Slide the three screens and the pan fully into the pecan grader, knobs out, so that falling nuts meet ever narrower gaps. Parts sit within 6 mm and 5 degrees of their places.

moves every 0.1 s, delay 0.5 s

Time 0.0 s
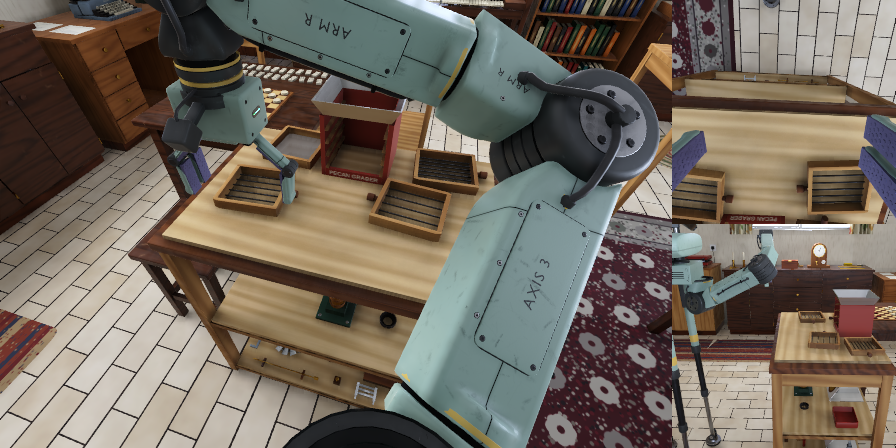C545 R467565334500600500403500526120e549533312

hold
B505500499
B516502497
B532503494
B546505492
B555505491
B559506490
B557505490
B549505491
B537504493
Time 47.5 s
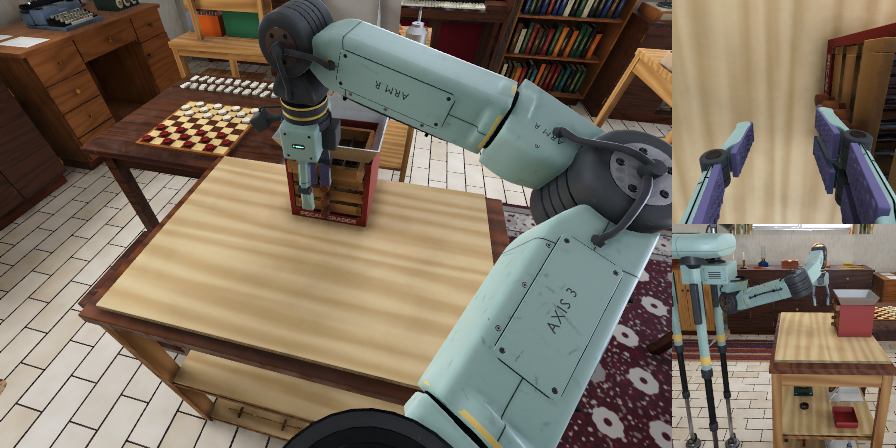C545 R489584360502600509525491596052e562545307

hold
R500500493
R502500484499500500500
R512498471
R525496460498500500540
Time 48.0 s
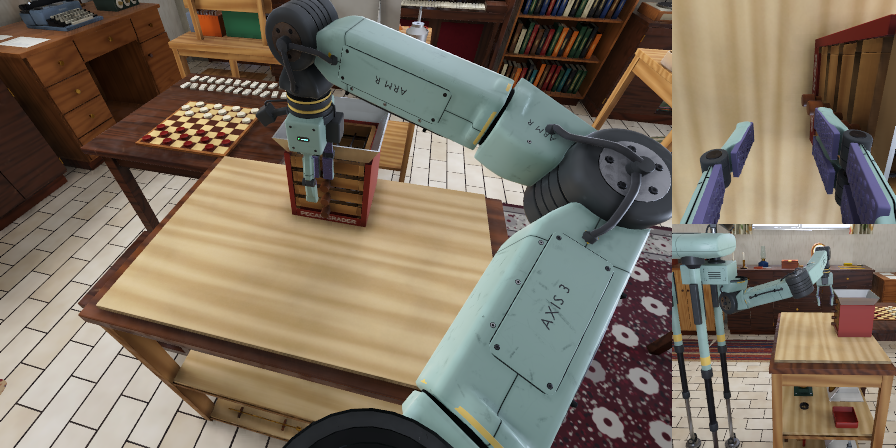C545 R490584364502600509525490596052e561545309

R540494454497500501540e535495454
R548493453496500501540e537494444
R553492456496500501540e535500441
R553493460496500501540e528496438
R545495469496500501540e520495445
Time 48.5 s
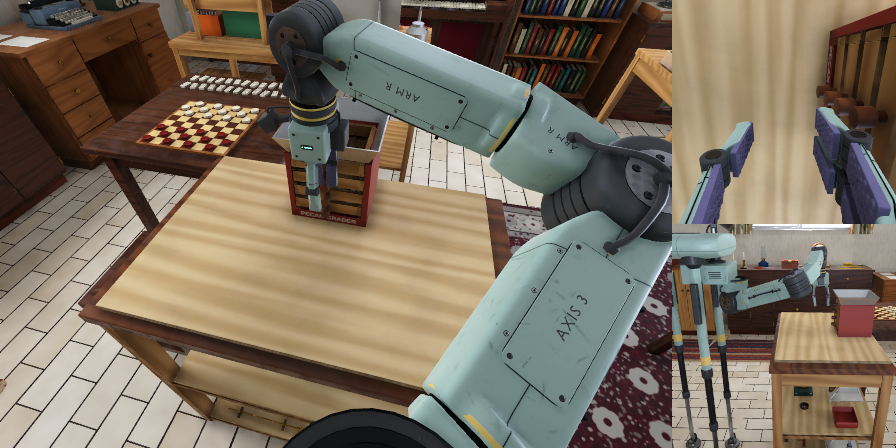C545 R493584356502600509525491596052e564545305

R536496476496500500540
R525498483e507501474
R516500490497500500500e503497482
R507500495e500494490
Re500497497
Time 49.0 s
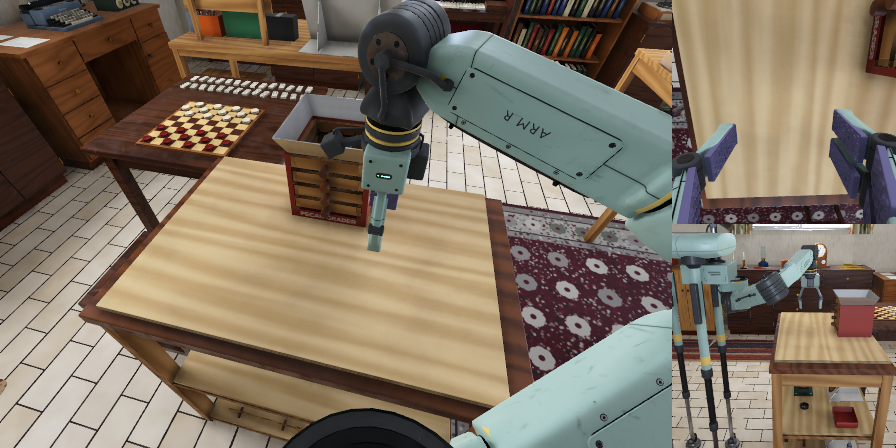C545 R517581334500600504525496597084e581544277

hold
hold
hold
hold
hold
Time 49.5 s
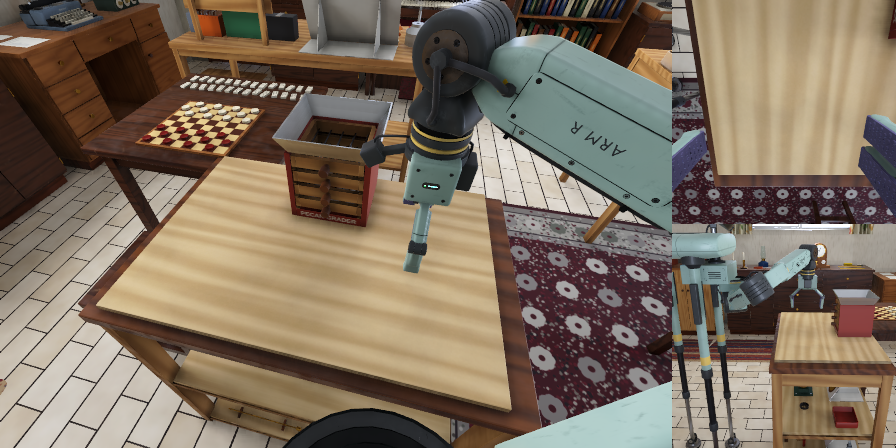C545 R526580327500600500525500597119e585543263

hold
hold
hold
hold
hold
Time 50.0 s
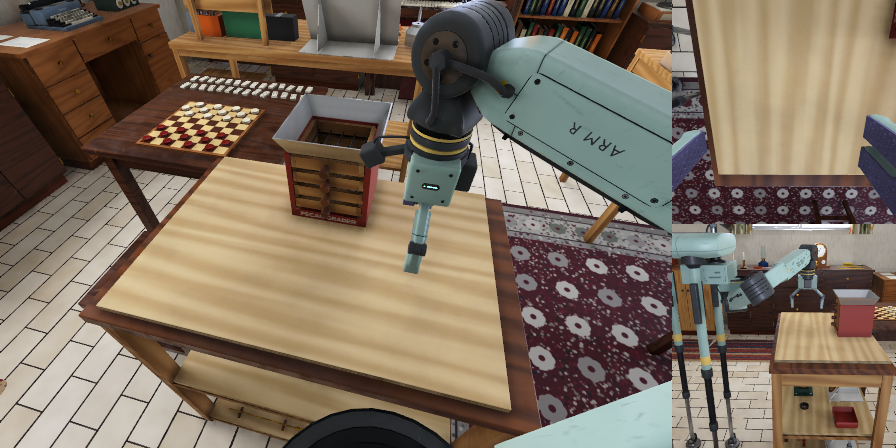C545 R526580327500600500525500597119e585543263

hold
hold
hold
hold
hold
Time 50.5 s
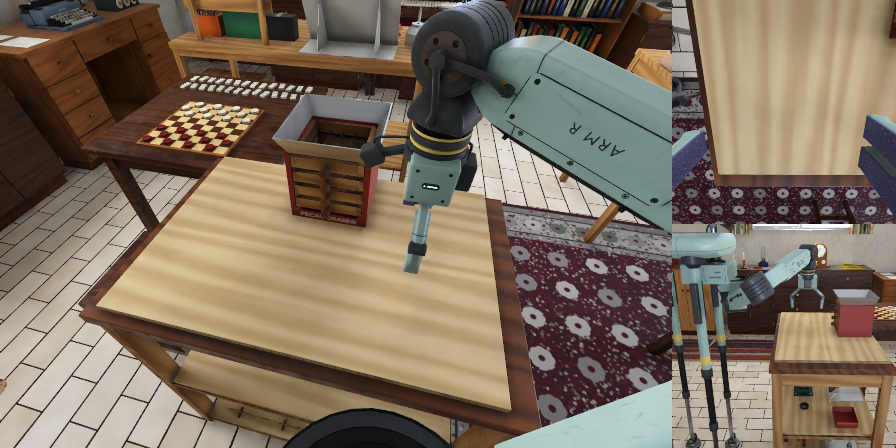C545 R526580327500600500525500597119e585543263

done
